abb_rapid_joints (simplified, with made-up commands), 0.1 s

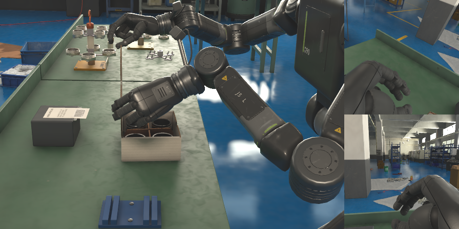R joints 42 53 -36 118 11 -51 92, 582 -229 246, 67 44 -60, 74 -44 51, 12, tips 15 33 124, 24 61 126, 6 60 125, -10 40 66, -21 39 59. L joints 45 37 -44 119 12 -79 118, 561 142 175, 57 -55 -61, -69 -72 0, 13, tips 15 -33 124, 24 -61 125, 6 -61 126, -9 -41 66, -21 -39 59. Torso joints 290. Base. Camera 552 1104 548, -10 -92 -37, -100 9 3
T_ROB_R: MoveAbsJ [41.8,53.0,-35.9,118.3,10.9,-51.5,92.3], v10, fine, tool0;
T_ROB_R: g_MoveTo 12.3;
T_ROB_R: Set_thumb [14.5,33.3,124.2];
T_ROB_R: Set_index [23.6,60.9,125.6];
T_ROB_R: Set_middle [6.2,60.3,125.4];
T_ROB_R: Set_ring [-9.6,40.5,66.0];
T_ROB_R: Set_little [-20.9,38.8,59.3];
T_ROB_L: MoveAbsJ [45.2,37.2,-44.4,118.7,11.5,-79.5,117.5], v10, fine, tool0;
T_ROB_L: g_MoveTo 12.8;
T_ROB_L: Set_thumb [14.8,-33.2,124.4];
T_ROB_L: Set_index [23.9,-60.8,125.5];
T_ROB_L: Set_middle [6.1,-61.0,125.6];
T_ROB_L: Set_ring [-9.5,-40.6,66.2];
T_ROB_L: Set_little [-21.3,-39.3,59.4];
Set_torso [290.2];
Set_base [0.0,0.0,0.0];

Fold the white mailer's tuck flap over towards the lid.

T_ROB_R: MoveAbsJ [39.0,53.1,-33.4,117.7,18.4,-58.3,101.0], v300, fine, tool0;
T_ROB_R: g_MoveTo 12.0;
T_ROB_R: Set_thumb [14.5,33.7,124.2];
T_ROB_R: Set_index [23.6,61.2,125.6];
T_ROB_R: Set_middle [6.2,59.9,125.4];
T_ROB_R: Set_ring [-9.6,40.5,66.2];
T_ROB_R: Set_little [-21.0,38.9,59.0];
T_ROB_L: Set_thumb [14.9,-33.0,124.5];
T_ROB_L: Set_middle [6.1,-60.8,125.6];
T_ROB_L: Set_ring [-9.5,-40.7,65.5];
T_ROB_L: Set_little [-21.2,-39.4,59.4];
Set_base [0.0,0.1,0.0];
